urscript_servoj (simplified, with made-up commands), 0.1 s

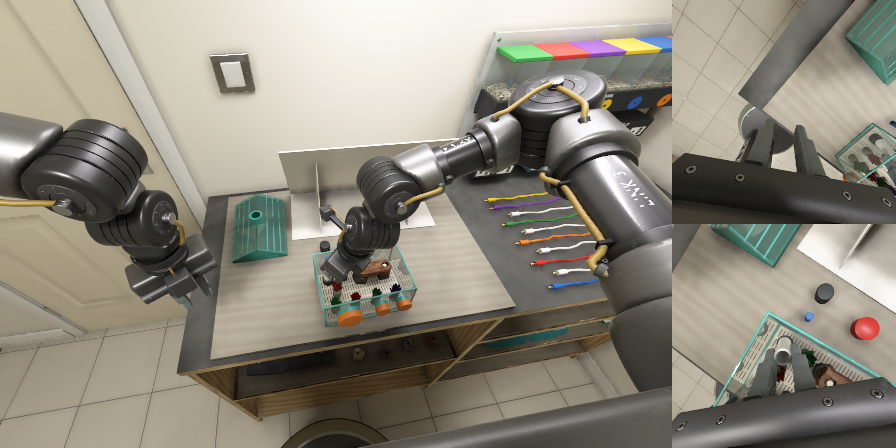R joints 94 19 -114 117 -52 -23 -44, 474 -59 911, 25 29 -92, 73 -68 -1, 18. L joints 111 29 -115 132 -68 4 39, 402 198 995, 0 0 -100, 48 -88 0, 26. Torso joints 770. Base. Head -9 49. Camera 127 -14 1464, 65 -10 -75, -15 -99 0
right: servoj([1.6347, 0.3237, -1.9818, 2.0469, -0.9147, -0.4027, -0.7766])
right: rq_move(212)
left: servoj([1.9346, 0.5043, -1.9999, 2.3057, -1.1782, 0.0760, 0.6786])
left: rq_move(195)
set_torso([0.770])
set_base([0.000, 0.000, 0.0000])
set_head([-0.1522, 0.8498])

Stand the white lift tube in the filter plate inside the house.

right: servoj([1.6135, 0.3350, -1.9868, 2.0539, -0.8943, -0.4414, -0.7963])
right: rq_move(255)
left: servoj([1.9339, 0.5061, -2.0006, 2.3056, -1.1782, 0.0751, 0.6767])
set_base([0.000, 0.000, -0.0001])
